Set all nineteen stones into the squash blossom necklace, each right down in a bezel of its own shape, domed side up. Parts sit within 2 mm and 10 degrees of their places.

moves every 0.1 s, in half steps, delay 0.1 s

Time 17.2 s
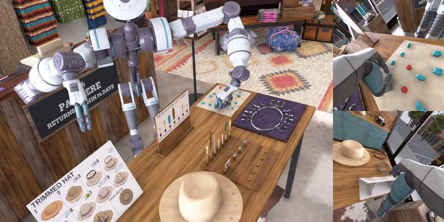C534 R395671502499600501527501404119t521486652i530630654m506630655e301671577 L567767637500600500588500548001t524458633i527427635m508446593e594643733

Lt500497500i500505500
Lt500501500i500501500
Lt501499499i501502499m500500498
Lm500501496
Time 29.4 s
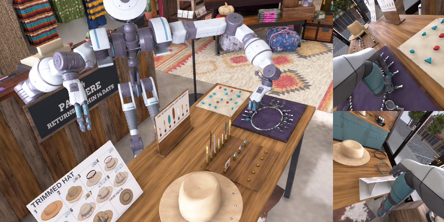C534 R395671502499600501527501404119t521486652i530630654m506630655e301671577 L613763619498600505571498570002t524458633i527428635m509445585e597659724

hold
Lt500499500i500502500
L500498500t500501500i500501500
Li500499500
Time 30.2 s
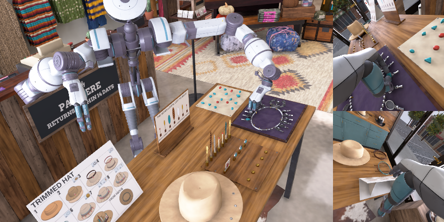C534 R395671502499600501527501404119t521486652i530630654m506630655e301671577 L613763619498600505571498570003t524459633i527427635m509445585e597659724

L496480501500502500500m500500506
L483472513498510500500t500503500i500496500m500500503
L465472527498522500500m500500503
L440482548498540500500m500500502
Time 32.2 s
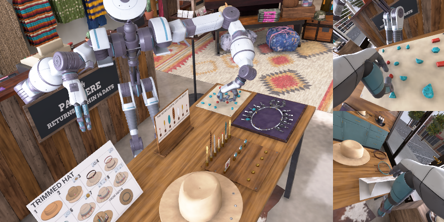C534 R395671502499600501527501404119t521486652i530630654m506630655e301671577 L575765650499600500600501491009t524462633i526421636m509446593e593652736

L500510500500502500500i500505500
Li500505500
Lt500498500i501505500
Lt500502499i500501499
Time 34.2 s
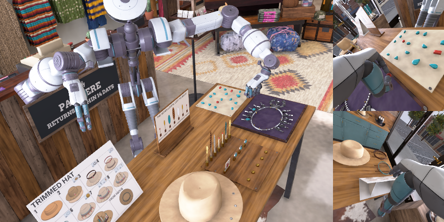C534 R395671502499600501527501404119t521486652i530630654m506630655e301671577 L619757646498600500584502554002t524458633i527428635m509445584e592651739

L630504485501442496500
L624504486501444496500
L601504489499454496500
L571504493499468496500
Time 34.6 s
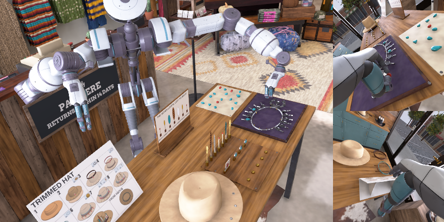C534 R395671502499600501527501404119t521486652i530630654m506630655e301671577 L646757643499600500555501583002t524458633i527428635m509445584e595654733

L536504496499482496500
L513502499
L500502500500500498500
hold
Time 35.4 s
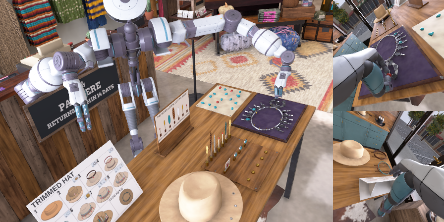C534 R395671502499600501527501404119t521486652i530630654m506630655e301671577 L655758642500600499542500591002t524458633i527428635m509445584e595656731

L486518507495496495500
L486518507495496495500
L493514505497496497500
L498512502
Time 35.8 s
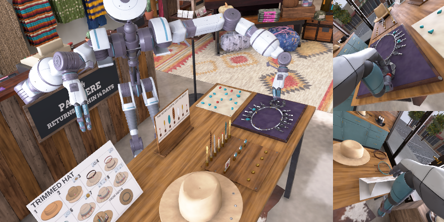C534 R395671502499600501527501404119t521486652i530630654m506630655e301671577 L653761643503600497540502592002t524458633i527428635m509445584e594654733

L500510500
L500508498
L500508500
hold
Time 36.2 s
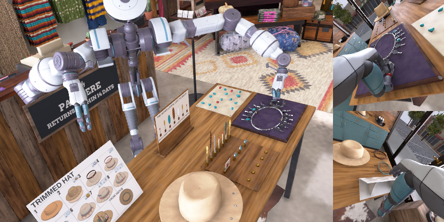C534 R395671502499600501527501404119t521486652i530630654m506630655e301671577 L653763643503600496540502592002t524458633i527428635m509445584e595654733

L500502500
hold
hold
hold
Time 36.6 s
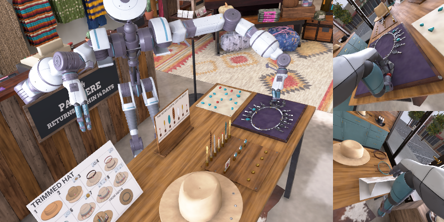C534 R395671502499600501527501404119t521486652i530630654m506630655e301671577 L653763643503600496540502592002t524458633i527428635m509445584e595654733

Lt501498500i500502500
L500498500t500499500i500501500
Lt500501500i500499500
hold
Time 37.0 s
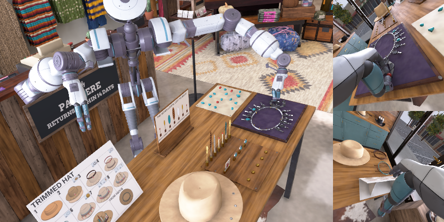C534 R395671502499600501527501404119t521486652i530630654m506630655e301671577 L653763643503600496540502592002t524458633i527428635m509445584e595654733

L500498500t500502500i500498500
L500494500t500502500i499496500m500500503
L500488500t500501500m500501506
L495480503i500498500m500500507
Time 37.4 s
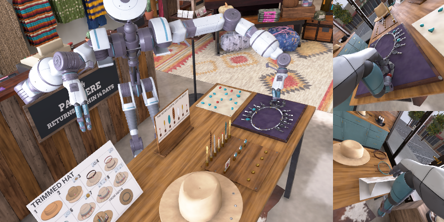C534 R395671502499600501527501404119t521486652i530630654m506630655e301671577 L653762643503600496540502592005t524460633i527425635m509445586e595654733

L479474512500492500500i500499500m500500505
L458474524500482500500e477466560
L426482541500470500500m500500502
L400492556500462502500
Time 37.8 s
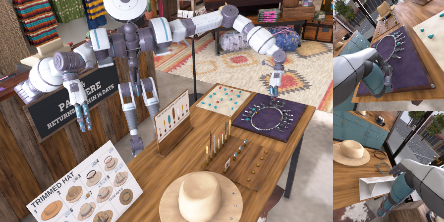C534 R395671502499600501527501404119t521486652i530630654m506630655e301671577 L647758646504600497531501595006t524460633i526423635m509446592e592650740

L388498564502456502500
L386500563499456504500e442426579
L386500561499456504500e443424563
L389500560499456504500
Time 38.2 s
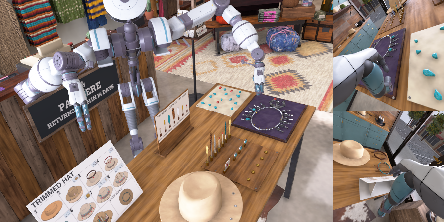C534 R395671502499600501527501404119t521486652i530630654m506630655e301671577 L624757659503600499500501600006t524460633i526423635m509446593e581634758

L389500558500458502500
L391502558500458502500
L391506558499458504500
L393514557499458504500
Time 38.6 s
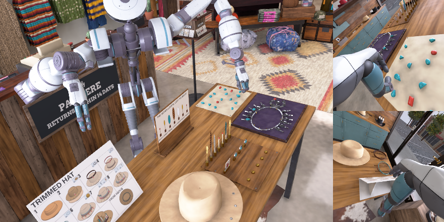C534 R395671502499600501527501404119t521486652i530630654m506630655e301671577 L601757671502600500469501595006t524460633i526423635m509446593e572614760

L412522546500466502500
L439526536502476502500
L469518520502486502500
hold
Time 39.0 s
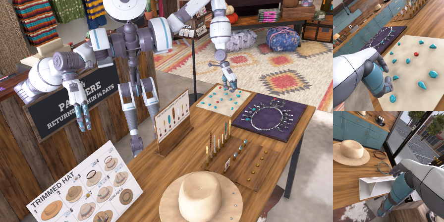C534 R395671502499600501527501404119t521486652i530630654m506630655e301671577 L584761680500600500448500585006t524460633i526423635m509446593e571606756

L498502500
hold
hold
L497508497
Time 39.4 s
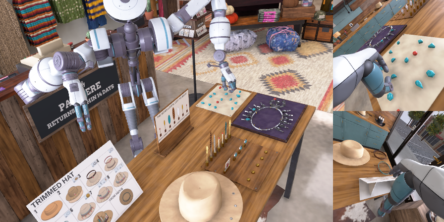C534 R395671502499600501527501404119t521486652i530630654m506630655e301671577 L583762680500600500447500585006t524460633i526423635m509446593e572606755

L491516494
L490520492
L492520492t500499500i500501500
L495516497t500495500i500505500
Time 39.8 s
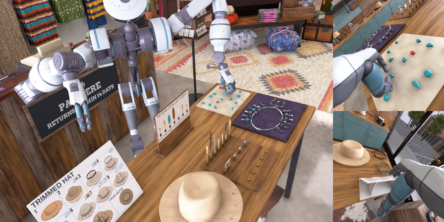C534 R395671502499600501527501404119t521486652i530630654m506630655e301671577 L582765679500600500447500585006t524460633i526423635m509446593e574608753

L498510500
Li500505500
L500502500t500497500i500505500
Li500505500
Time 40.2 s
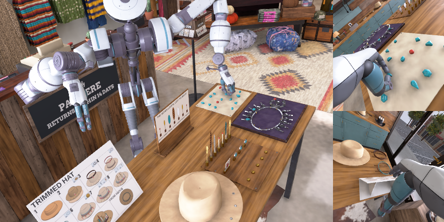C534 R395671502499600501527501404119t521486652i530630654m506630655e301671577 L581767679500600500447500585000t524456633i527428636m509446593e576611752

Lt500501499i500501499
Lt501499499i501502498m500500497
Lm500501496
L500498500t501497499i501503499
L500490500i500502500m500500496
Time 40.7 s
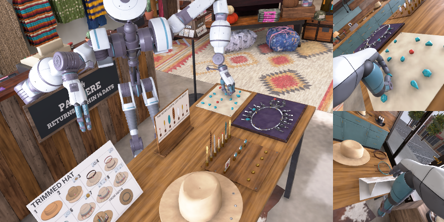C534 R395671502499600501527501404119t521486652i530630654m506630655e301671577 L581767679500600500447500585000t524457633i528430635m509446590e576611752

L502478500500502500500m500500496
L510462494500512500500
L518452485500524500500m500499498
L527462479500534500500
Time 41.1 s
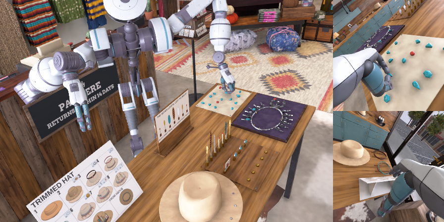C534 R395671502499600501527501404119t521486652i530630654m506630655e301671577 L582763678500600500450500587000t524456633i527430636m509446586e573607753

L534482477500538500500
L536494477500538500500
L536498477500538500500
L536498477500540500500e492582566
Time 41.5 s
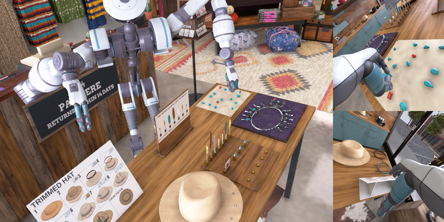C534 R395671502499600501527501404119t521486652i530630654m506630655e301671577 L588757674501600500474500597000t524456633i527430636m509445585e569609760

L534498477500540502500e500584547
L535500473500542502500e511574523
L544502467500552500500e523580505
L554500459500562500500e538586484
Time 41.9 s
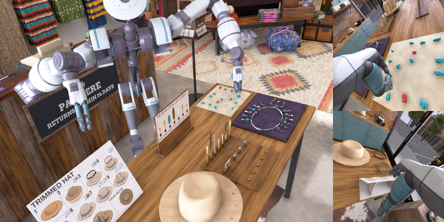C534 R395671502499600501527501404119t521486652i530630654m506630655e301671577 L595757669500600500504500600000t524456633i527430636m509445585e569625770

L559500456502568502500
L561500456502570500500
L561500456502568500500
L559500456502568500500
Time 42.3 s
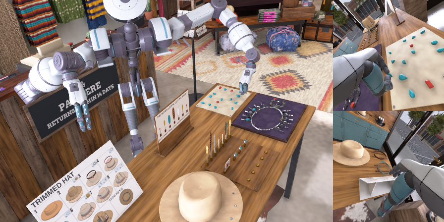C534 R395671502499600501527501404119t521486652i530630654m506630655e301671577 L607757660500600499550501587000t524456633i527430636m509445585e578642763

L557502455502568500500
L557502455502568498500
L558502457504568499500
L558502457504570499500
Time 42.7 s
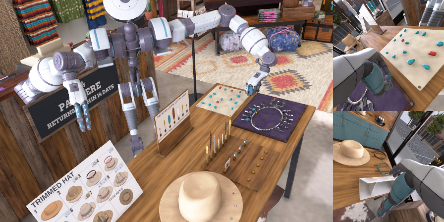C534 R395671502499600501527501404119t521486652i530630654m506630655e301671577 L619757652500600498585501552000t524456633i527430636m509445585e590652744

L557504455504570499500
L557504455502570498500
L557506455502568498500
L555510457505566497500
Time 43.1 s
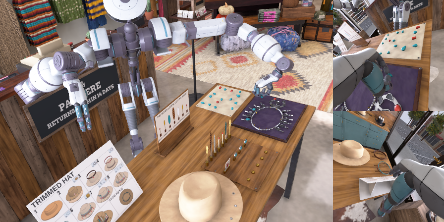C534 R395671502499600501527501404119t521486652i530630654m506630655e301671577 L632757643499600498600502504000t524456633i527430636m509445585e598661721

L545508465505554497500
L530506476503538497500
L515504489503520497500
L505504497
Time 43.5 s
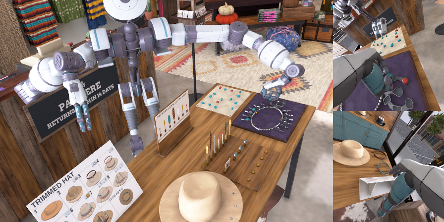C534 R395671502499600501527501404119t521486652i530630654m506630655e301671577 L641758635498600499594502466000t524456633i527430636m509445585e600667702

hold
hold
hold
hold
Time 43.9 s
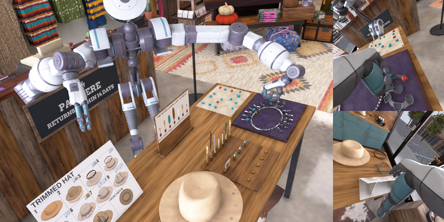C534 R395671502499600501527501404119t521486652i530630654m506630655e301671577 L642758635499600500593501463000t524456633i527430636m509445585e600668700

L500502500
L500502500
L500502500
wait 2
L503510507500498498500
L505518513502496498500
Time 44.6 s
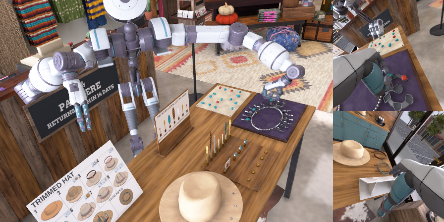C534 R395671502499600501527501404119t521486652i530630654m506630655e301671577 L642758635499600500593501463000t524456633i527430636m509445585e600668700

L505518513
L505514507
L502512502
L500510500
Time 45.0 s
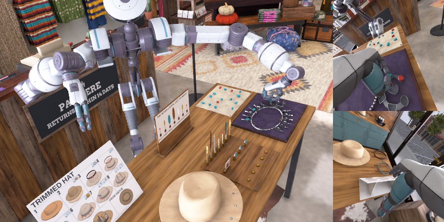C534 R395671502499600501527501404119t521486652i530630654m506630655e301671577 L643762637500600501594501465000t524456633i527430636m509445585e600669700

L500508500
L500508500
Li501503498m500500499
hold
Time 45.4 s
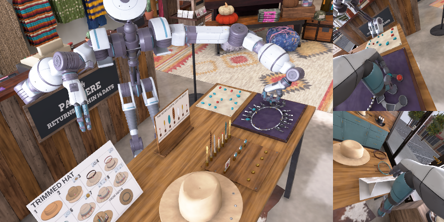C534 R395671502499600501527501404119t521486652i530630654m506630655e301671577 L643763638500600501594501465000t524456633i527430636m509445585e600669700

hold
Lt500499500i500501500
L500500500t499500500i499500500m500500501
Lt500501500i500499500
hold
Lt500502500i500498500
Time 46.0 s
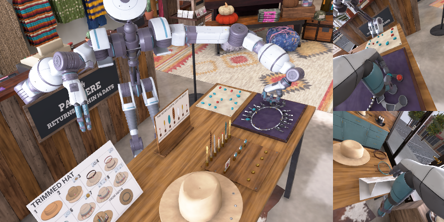C534 R395671502499600501527501404119t521486652i530630654m506630655e301671577 L643764638500600501594501465000t524457633i527429635m509445585e600669700

L500496500t500502500
L500486500i499496500m500500503
L498478502t500499500i499497500m500501505
L486472515500498500500t500503500i499495500m500501506
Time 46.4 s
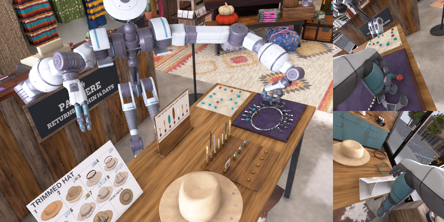C534 R395671502499600501527501404119t521486652i530630654m506630655e301671577 L643762637500600501593501464003t524459633i527426635m509445587e600669700

L470472532500496500500
L449482556500496500500m500500503
L433494573500494500500
L425498582500494502500
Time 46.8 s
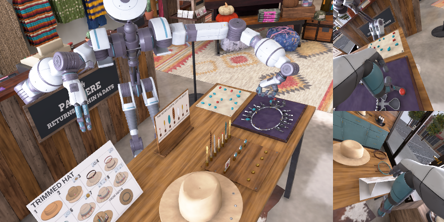C534 R395671502499600501527501404119t521486652i530630654m506630655e301671577 L635758646501600501594500467007t524461633i526422635m509446592e599664711

L422498583497494503500
L421500581497494503500e474462599
L421502581499494504500
L421510581499494504500
